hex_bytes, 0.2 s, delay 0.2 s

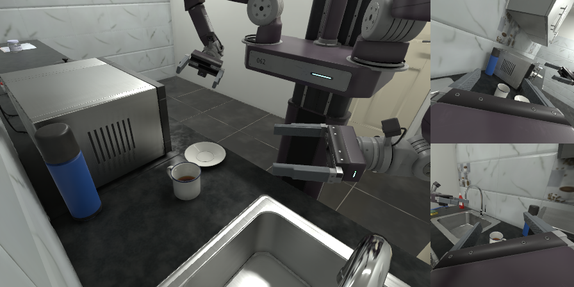R -53 242 733, -19 7 -98, -93 -32 16, 110. L 136 277 393, -97 9 22, 20 -14 97, 110. Camera 1329, 1 56 83, 100 -1 0

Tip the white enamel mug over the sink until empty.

8008008008008008000006848919D483B6A17F1000
